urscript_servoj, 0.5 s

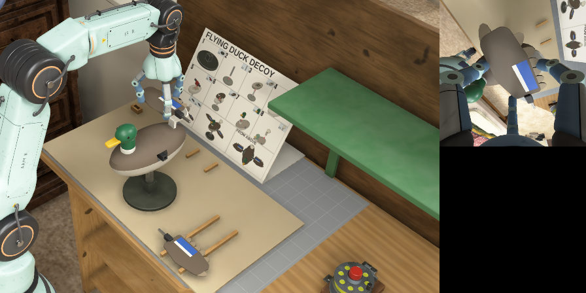R joints -4 4 82 -1 84 60, 438 27 293, -2 0 -100, 56 -83 -1, 89, tips 0 -52 147, 46 25 147, -46 26 147. Torso joints 151. Base. Camera -365 -949 1268, 54 52 -66, 72 -69 6
servoj([-0.0657, 0.0628, 1.4322, -0.0095, 1.4691, 1.0447])
rq_move(95)
set_thumb([0.000, -0.052, 0.147])
set_index([0.046, 0.025, 0.147])
set_middle([-0.046, 0.026, 0.147])
set_torso([0.151])
set_base([0.000, 0.000, 0.0000])

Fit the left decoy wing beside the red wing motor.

servoj([-0.3842, 0.0293, 1.5010, -0.0552, 1.4324, 1.3553])
rq_move(122)
set_thumb([0.000, -0.047, 0.147])
set_index([0.032, 0.019, 0.145])
set_middle([-0.035, 0.024, 0.147])
